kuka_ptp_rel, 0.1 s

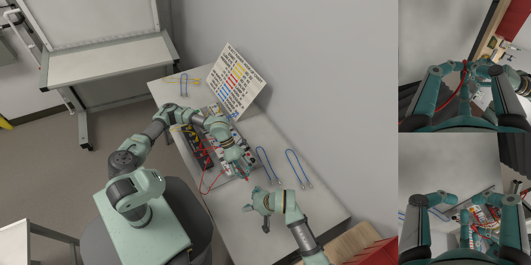R joints 84 47 -76 123 -114 99 117, 409 -132 140, -1 32 -95, -32 90 30, 29, tips 0 -22 132, 20 11 132, -19 11 132. L joints 70 35 -65 114 -107 70 9, 455 -22 171, 3 -76 -64, 71 -44 55, 6, tips 0 11 145, 9 -5 144, -9 -5 144. Torso joints 326. Base. Camera 70 -219 1044, 33 46 -82, 81 -58 0

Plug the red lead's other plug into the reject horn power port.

R: PTP_REL {A1 0.81, A2 -1.08, A3 -0.69, A4 -0.51, A5 -0.69, A6 1.18, A7 0.57}
L: PTP_REL {A1 2.79, A2 -1.19, A3 -1.95, A4 -3.26, A5 -0.69, A6 3.96, A7 2.79}
L: GRIP(21.4)
